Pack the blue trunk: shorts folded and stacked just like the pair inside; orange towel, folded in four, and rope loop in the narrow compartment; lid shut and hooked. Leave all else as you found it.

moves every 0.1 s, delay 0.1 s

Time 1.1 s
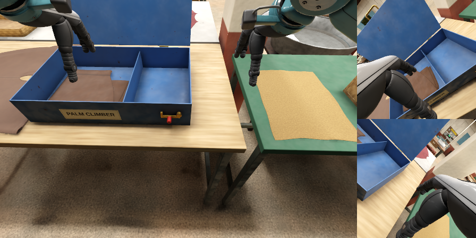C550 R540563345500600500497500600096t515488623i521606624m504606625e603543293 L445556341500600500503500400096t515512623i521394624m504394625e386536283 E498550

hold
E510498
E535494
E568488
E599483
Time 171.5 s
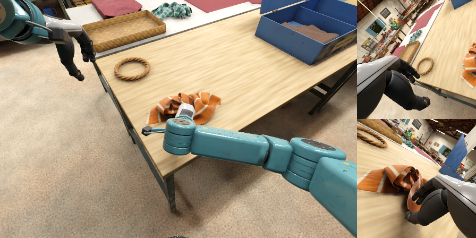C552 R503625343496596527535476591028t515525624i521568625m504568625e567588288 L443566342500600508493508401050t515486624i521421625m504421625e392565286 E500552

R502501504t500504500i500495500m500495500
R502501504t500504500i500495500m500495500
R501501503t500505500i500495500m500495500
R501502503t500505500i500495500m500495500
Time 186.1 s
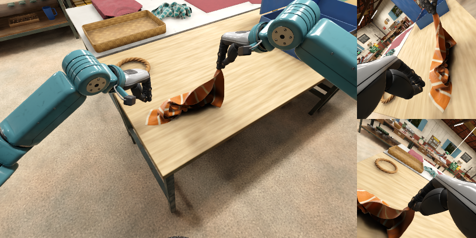C552 R533583367481597512467482593000t511549622i522546624m503550626e601560290 L474601350512599509458514410000t513455623i524449626m503449626e403583283 E500552

L500500500m500501500
Lt500499500i499501500
hold
hold
hold
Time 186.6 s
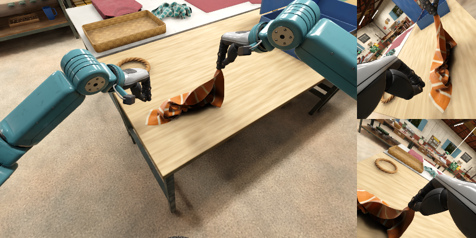C552 R533583367481597512467482593000t511549622i522546624m503550626e601560290 L474601350512599509458514410000t513456623i523450625m502450626e403583283 E500552

Lt500499500m501500499
hold
hold
Lm500501500
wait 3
Li500499500
Lt500500499
hold
Lt500499499
Rm503482490 Lt500498499i501499500
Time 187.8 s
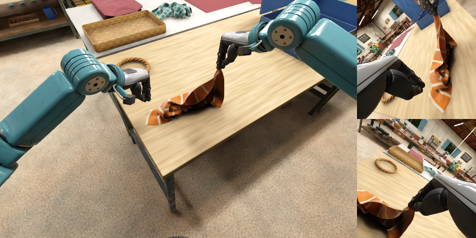C552 R533583367481597512467482593000t511549622i522546624m503550626e601560290 L474601350512599509458514410000t513457622i522452625m503450626e403583283 E500552

L500501500t500501500i501494502m500497500
L500503500500501501500t500512501i502486503m500489501
L500507501499502502500t500522501i501478502m500479502
L500509501498503502500t500521501i501480501m501485499
L500511501498503503500t501513500i500484499m501489499
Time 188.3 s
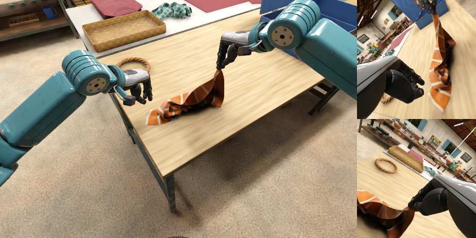C552 R533583367481597512467482593000t511549622i522546624m503550627e601560290 L474602350511599509457513411013t512467623i524440628m503439627e403583283 E500552

L500513501497503503500t501505500i498493498
L501514501497504503500
L501514502497504503500t501500501i498501499
L501514502498504504500
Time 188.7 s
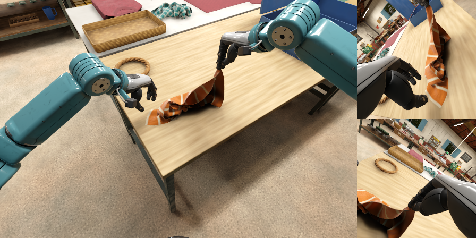C552 R533583367481597512467482593000t511549622i522546624m503550627e601560290 L474608350507600504451506413038t513480623i522426626m504428626e405583284 E500552

L501514502498504504500
L501514502497504503500t501499500
L501514501497504503500
L501513502497504503500
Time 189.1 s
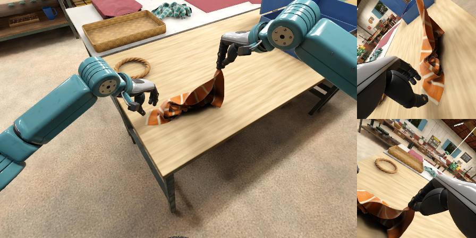C552 R533583367481597512467482593000t511549622i522546624m503550627e601560290 L474613351502600500447501415037t514479624i522427626m504428626e406583285 E500552

L501513502498503503500
L501514502499502502500
L501515502
L501514502
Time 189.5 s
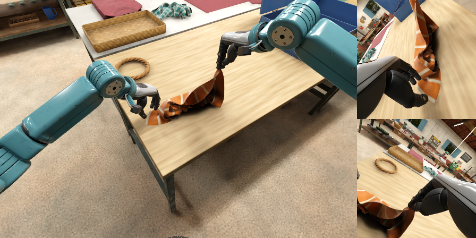C552 R533583367481597512467482593000t511549622i522546624m503550627e601560290 L474619351498600497443496418036t515479624i522427626m504428626e408584285 E500552

L501513501
L501513500
L500512500
L500509500
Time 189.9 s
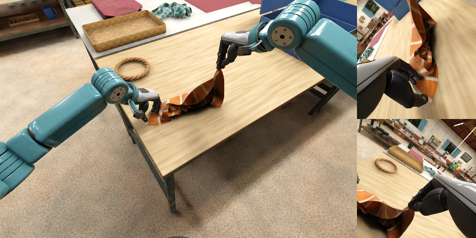C552 R533583367481597512467482593000t511549622i522546624m503550627e601560290 L475625352498600497443496418036t515479624i522427626m504428626e409586284 E500552

L500507500i499501499
hold
hold
Lm500499500
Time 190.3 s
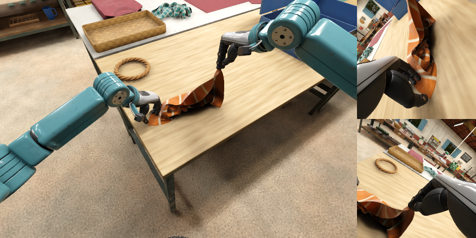C552 R533583367481597512467482593000t511549622i522546624m503550627e601560290 L475627352498600498443497418035t515479624i521428625m504429625e410587284 E500552

hold
hold
L499503498t501497500i500502500m500503500
L498504497t501496500i500503500m500504500
L497504497498500501500t500496500m500504500
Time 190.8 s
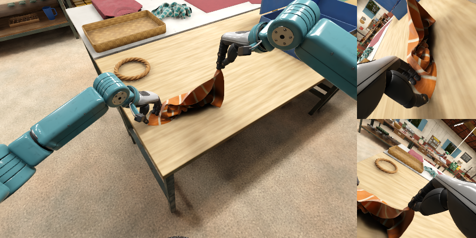C552 R533583367481597512467482593000t511549622i522546624m503550627e601560290 L475627352498600498443497418035t515478624i521428625m504429625e410587284 E500552

L497503496t500496500i500503500m500504500
L497503496t500496500i500503500m500504500
L497503496498500501500m500504500
L497503496t500497500i500503500m500504500
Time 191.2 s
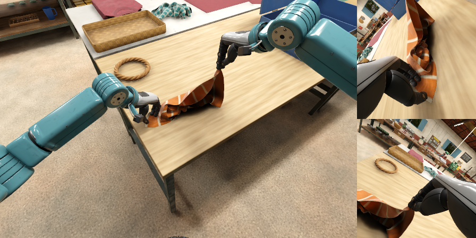C552 R533583367481597512467482593000t511549622i522546624m503550627e601560290 L474627351498600497443496418025t515473624i521431625m504434625e409587283 E500552

L497503496498500502500t500497500m500504500
L497503497498500502500t500496500i501503500m500504500
L497504497497500502500m500504500
L497504496497500502500t500497500i500503500m500504500
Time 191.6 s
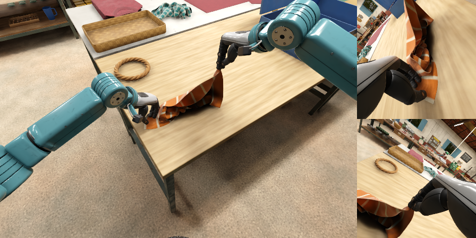C552 R533583367481597512467482593000t511549622i522546624m503550627e601560290 L473627350497600495443494418018t515469624i521434625m504439625e408586283 E500552

L497503496497500502500t500497500i500502501m500504500
L497503497t500496500i500502501m500504500
L497504498498500501500i500503500m500505500
L498504498t499496500i500504500m500505500
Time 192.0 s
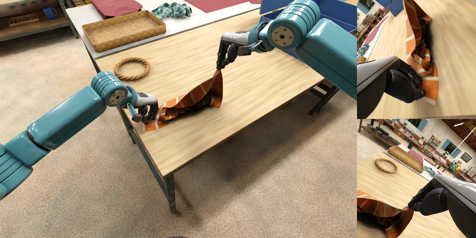C552 R533583367481597512467482593000t511549622i522546624m503550627e601560290 L473627349495600493443492419010t516466624i521437625m504443625e408586284 E500552

Lt499496500i500504500m500505500
Lt500496500m500505500
Lt500496500i500503500m500505500
Lt500496500i500503500m500504500
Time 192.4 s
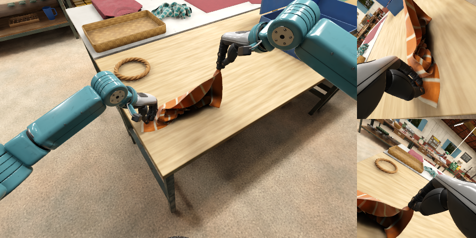C552 R533583367481597512467482593000t511549622i522546624m503550627e601560290 L472627349495600492443491419000t515461624i521442625m504449625e408586284 E500552

Lt500496500i500503501
Lt500495500i500503501
Lt500495500i500504501
Lt500494499i500506499
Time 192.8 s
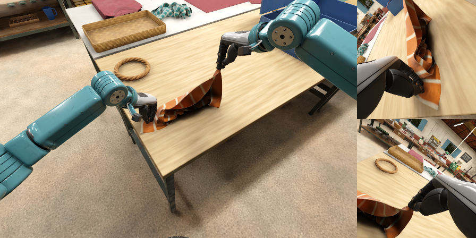C552 R533583367481597512467482593000t511549622i522546624m503550627e601560290 L472627349495600492443491419000t515458625i521446626m504452626e408586284 E500552

L499504498499500501500t500495499i500507498
Lt502481493i499513495m501506497
Lt504466484i497522489m502511493
Lt506455474i496529484m502515491
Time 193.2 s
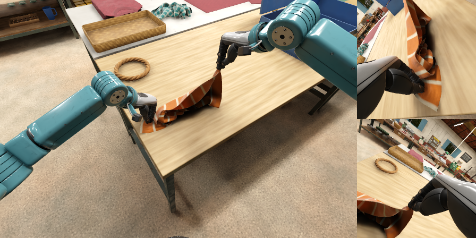C552 R533583367481597512467482593000t511549622i522546624m503550627e601560290 L472627349495600492443490419000t515456625i522449626m504453626e409586284 E500552

L499503499
Lt507461476
hold
hold
L499503499
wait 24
L498503498
L497503498
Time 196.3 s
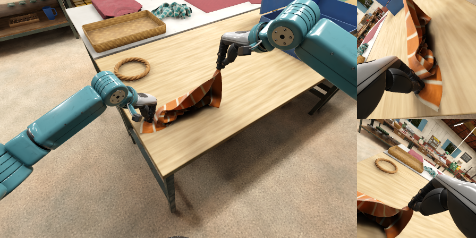C552 R533583367481597512467482593000t511549622i522546624m503550627e601560290 L472627349495600492443490419000t514451624i522451625m504455625e409586284 E500552

L496503497
L495503496499500501500
L493503495
L493503495
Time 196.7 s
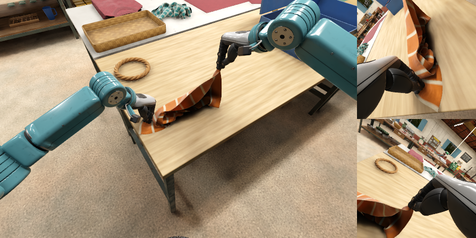C552 R533583367481597512467482593000t511549622i522546624m503550627e601560290 L471627348494599492443490419000t514451624i522451625m504455625e408586283 E500552

L493503495498499501500
L493503495
L493503495499500501500
L492503495
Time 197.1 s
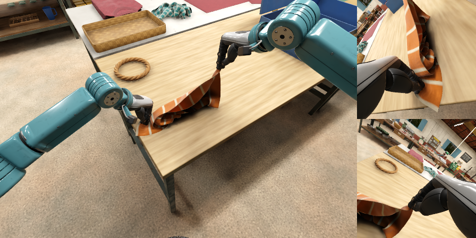C552 R533583367481597512467482593000t511549622i522546624m503550627e601560290 L469627346494599490443488419000t514451624i522451625m504455625e406586282 E500552

L492503495499500501500
L493503495
L494502496498500501500
L494502496
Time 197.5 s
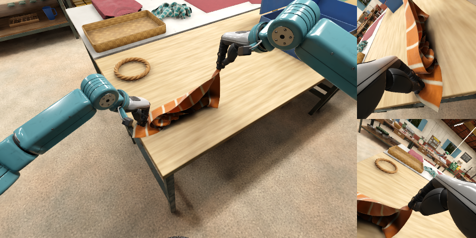C552 R533583367481597512467482593000t511549622i522546624m503550627e601560290 L466627344493599490443488419000t514451624i522451625m504455625e403586281 E500552

L495503497499500501500
L496502497
hold
hold
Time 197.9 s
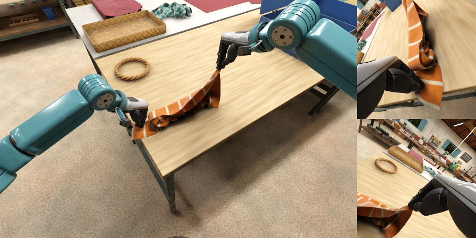C552 R533583367481597512467482593000t511549622i522546624m503550627e601560290 L465627343493599489443487419000t514451624i522451625m504455625e402585280 E500552

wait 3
L498499499501500500500t506467481i496523488m501509494
L498496499503501498500t503492495i499503497m500492500
L498490498505502496500t501523502i500481501m499472503
L498486497507502495500t501530501i500475500m499467502
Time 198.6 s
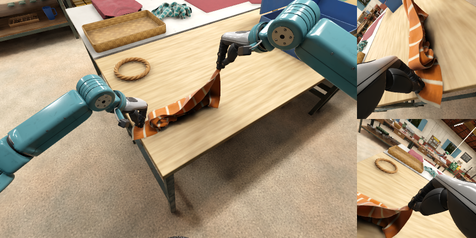C552 R533583367481597512467482593000t511549622i522546624m503550627e601560290 L464626343494599492442490419000t515451623i523447626m505451624e400585278 E500552

L498486495508503495500t501528502i499477500m500475501
L497488494509503493500t500519499i499486499
L496493494509504492500
L496498493509504492500m500499499
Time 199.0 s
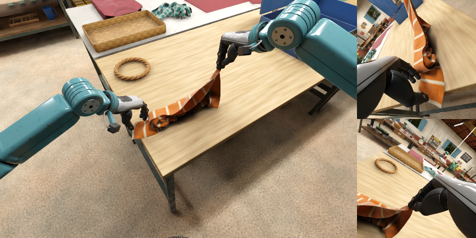C552 R533583367481597512467482593000t511549622i522546624m503550627e601560290 L464621342502600502439503421043t516480625i522423626m504422626e395585274 E500552

L495500492509504492500
L494500490509504492500
L493501489508504492500
L493501488508504492500
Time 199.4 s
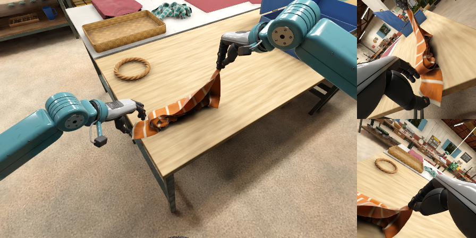C552 R533583367481597512467482593000t511549622i522546624m503550627e601560290 L462620339514598515436520426049t515485624i521421625m504421625e388585265 E500552

L492501487509504492500
L492501485509504492500
L492501486508504493500
L492501488507504494500
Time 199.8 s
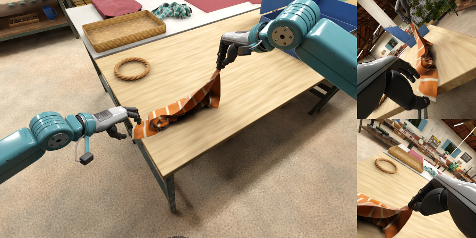C552 R533583367481597512467482593000t511549622i522546624m503550627e601560290 L459620334526593526435537433049t515485624i521421625m504421625e380583254 E500552

L494501490505503495500
L495500493503501497500
hold
L499500499
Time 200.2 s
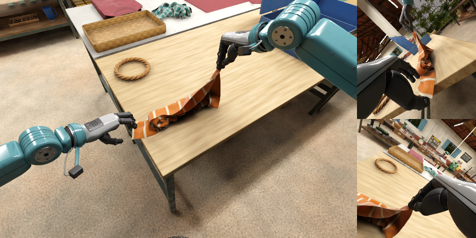C552 R533583367481597512467482593000t511549622i522546624m503550627e601560290 L457620330534589532435546439049t515485624i521421625m504421625e376579249 E500552

hold
hold
L500503500501501499500
L500505500502501498500
L500509501502501497500
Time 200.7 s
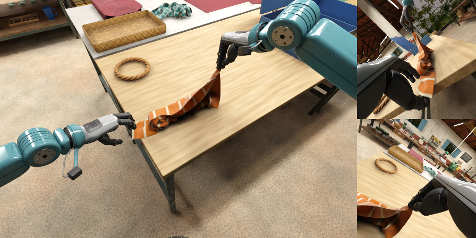C552 R533583367481597512467482593000t511549622i522546624m503550627e601560290 L457621329535588532436547440049t515485624i521421625m504421625e375578249 E500552

L501511501503501497500
L502512501504502496500
L502512501504501495500
L502512503504501495500
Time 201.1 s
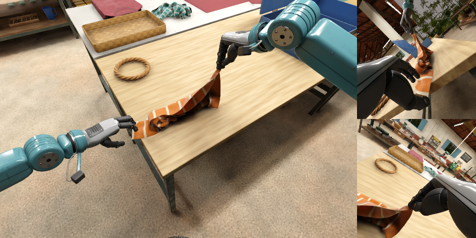C552 R533583367481597512467482593000t511549622i522546624m503550627e601560290 L458625330540585535437553443049t515485624i521421625m504421625e375577251 E500552

L501511503504501495500
L499509504505500495500e501488518
L501509502505501495500
L504507503505501495500
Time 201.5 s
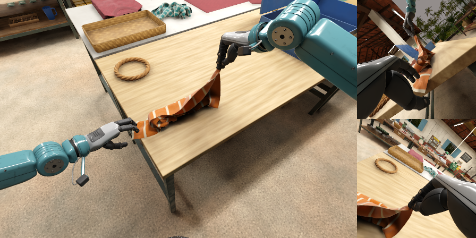C552 R533583367481597512467482593000t511549622i522546624m503550627e601560290 L458629331546579540441561448049t515485624i521421625m504421625e375570259 E500552

L506506504505501494500
L507504505504500495500
L507501506503500497500
L507500506
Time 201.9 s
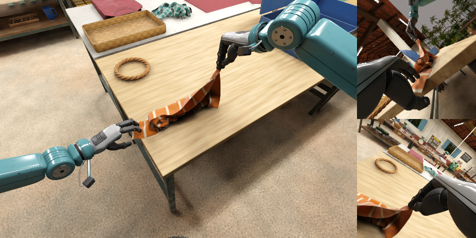C552 R533583367481597512467482593000t511549622i522546624m503550627e601560290 L460631333552572545445569453049t515485624i521421625m504421625e377573262 E500552

L507499506
L506499505
L504499504
hold
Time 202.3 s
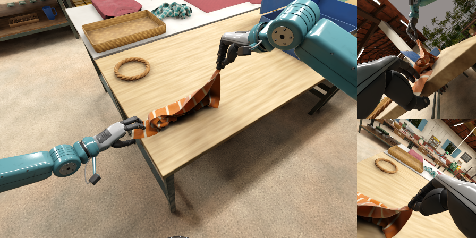C552 R533583367481597512467482593000t511549622i522546624m503550627e601560290 L463631336553571546446570454049t515485624i521421625m504421625e379575264 E500552

hold
hold
Lt500494500i500505500m500505500
L499499499
L499498499i500505500m500505500
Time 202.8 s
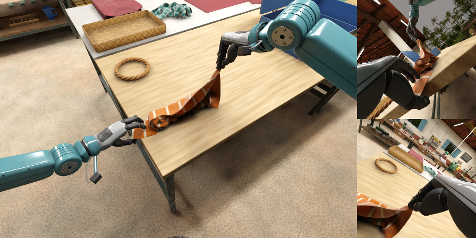C552 R533583367481597512467482593000t511549622i522546624m503550627e601560290 L464630336553571546446570454044t515483624i521423625m504423625e380575264 E500552

L499498499t500496500i500505500m500505500
L499499499i500505500m500505500
L499499499t500497500i500505500m500505500
L499498498t500497500i500505500m500505500
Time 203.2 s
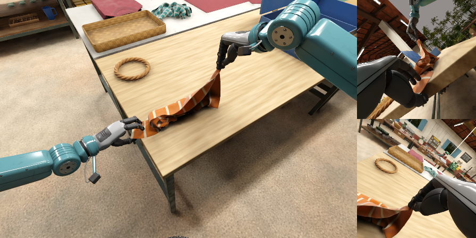C552 R533583367481597512467482593000t511549622i522546624m503550627e601560290 L463630336553571546446570454033t515478624i521430625m504430625e379574264 E500552

L499498498t500497500i500505500m500505500
L499498499t500497500i500505500m500505500
L499498500t500497500i500505500m500505500
L499498500t500496500i500505500m500505500
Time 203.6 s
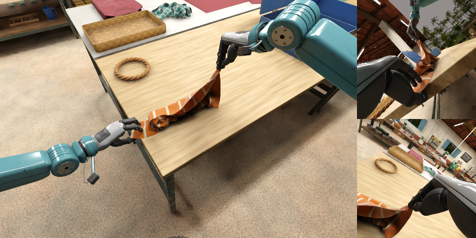C552 R533583367481597512467482593000t511549622i522546624m503550627e601560290 L463629335553571546446570454024t515475624i521436625m504436625e378574263 E500552

L499498499t500496500i500505500m500505500
L498498499t500496500i500505500m500505500
Lt500496500i500505500m500505500
L499499499t500496500i500506500m500505500
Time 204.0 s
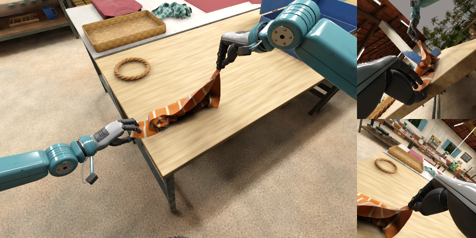C552 R533583367481597512467482593000t511549622i522546624m503550627e601560290 L462628335553571546446570454013t516470624i521442626m504442625e378573263 E500552

Lt499496500i500506500m500505500
Lt499496500i500506500m500505500
Lt500496500i500506499m500505500
Lt500495500i500506498m500505500
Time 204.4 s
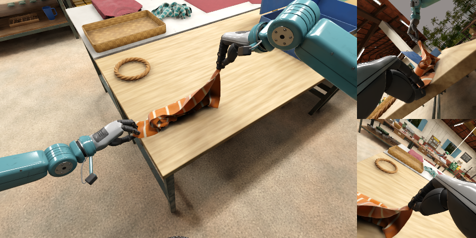C552 R533583367481597512467482593000t511549622i522546624m503550627e601560290 L462628335553571546446570454002t515466624i521448626m504448625e378573263 E500552

Lt500495500m500505500
Lt500494500
Lt500493500
Lt500496499i499500500m500502499
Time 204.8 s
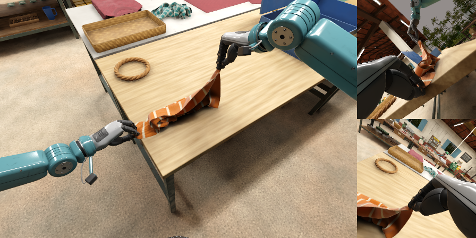C552 R533583367481597512467482593000t511549622i522546624m503550627e601560290 L462628335553571546446570454000t515463625i522451625m504452626e378573263 E500552

Lt502481493i498511496m501507496
Lt504467484i497521490m501512493
Lt506458475i496528484m502516490
hold
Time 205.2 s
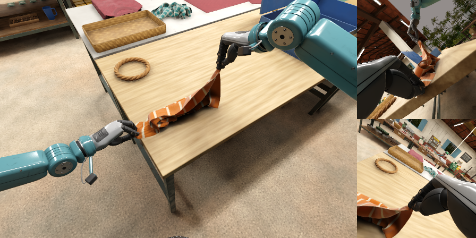C552 R533583367481597512467482593000t511549622i522546624m503550627e601560290 L462628335553571546446570454000t515460625i521452625m505453626e378573263 E500552

Lm501514491
Lt507461477
hold
Lt507461477
Le501505497
hold
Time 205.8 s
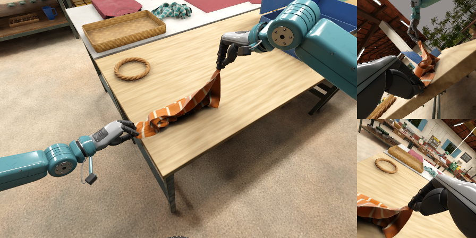C552 R533583367481597512467482593000t511549622i522546624m503550627e601560290 L462628335553571546446570454000t514458624i521452625m504455625e378573263 E500552

L501499500e501506495
R500499500 L501496501499500500500
R501498500 L502492501498499501500
R501496500500499501500 L501486503497499502500
